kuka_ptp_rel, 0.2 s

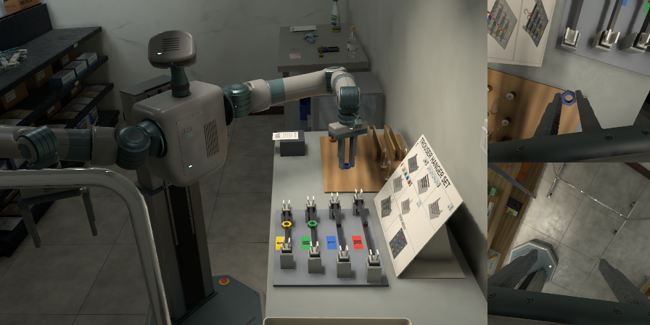R joints 61 124 -43 128 -64 97 -135, 221 -566 284, 0 0 -100, -54 -84 0, 128. L joints 86 70 -77 125 94 -98 27, 466 379 143, -1 0 -100, -47 -88 0, 30. Torso joints 692. Base. Camera 1255 -946 974, -62 63 -47, 74 67 -8

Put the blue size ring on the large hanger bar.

L: PTP_REL {A1 0.70, A2 -7.36, A3 -0.78, A4 -2.43, A5 -0.56, A6 -0.54, A7 5.72}
L: GRIP(19.7)
